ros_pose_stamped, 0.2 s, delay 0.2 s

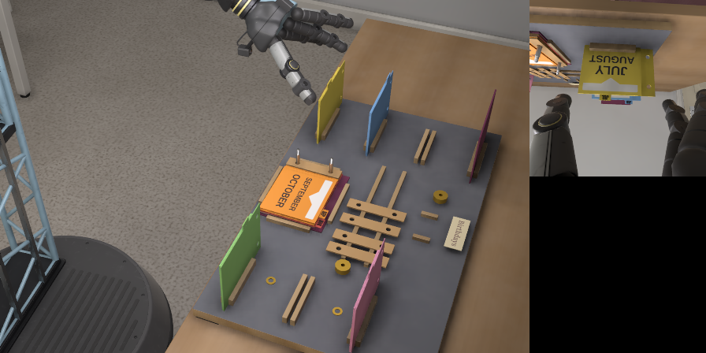R 615 257 147, 82 -9 -56, 11 99 0, 152, tips 0 -93 176, 30 125 157, 0 91 178, -30 124 157. Camera 867 -978 1002, -21 71 -67, 96 28 -1
pose: {position: {x: 0.6152, y: 0.2571, z: 0.1467}, orientation: {x: 0.050, y: 0.882, z: -0.025, w: 0.468}}
gripper: {position: 0.1523}
thumb: {thumb_x: 0.0000, thumb_y: -0.0929, thumb_z: 0.1757}
index: {index_x: 0.0303, index_y: 0.1246, index_z: 0.1568}
middle: {middle_x: 0.0000, middle_y: 0.0905, middle_z: 0.1781}
ring: {ring_x: -0.0303, ring_y: 0.1245, ring_z: 0.1572}

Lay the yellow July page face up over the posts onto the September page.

pose: {position: {x: 0.6212, y: 0.2540, z: 0.1194}, orientation: {x: 0.046, y: 0.882, z: -0.023, w: 0.468}}
thumb: {thumb_x: 0.0000, thumb_y: -0.0927, thumb_z: 0.1758}
index: {index_x: 0.0303, index_y: 0.1247, index_z: 0.1567}
middle: {middle_x: 0.0000, middle_y: 0.0904, middle_z: 0.1782}
